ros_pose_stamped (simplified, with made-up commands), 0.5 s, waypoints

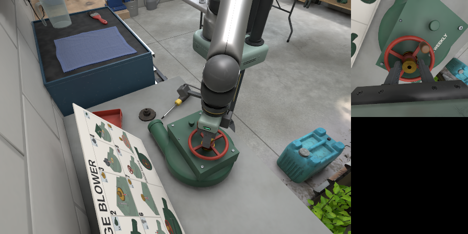R 452 498 153, 0 0 -100, -80 -60 0, 39. Camera 704 757 629, -32 -59 -74, -87 50 -2
pose: {position: {x: 0.4521, y: 0.4983, z: 0.1531}, orientation: {x: -0.893, y: 0.450, z: -0.002, w: 0.001}}
gripper: {position: 0.0386}

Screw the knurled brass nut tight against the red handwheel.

pose: {position: {x: 0.4530, y: 0.4988, z: 0.1531}, orientation: {x: -0.995, y: -0.104, z: -0.001, w: 0.000}}
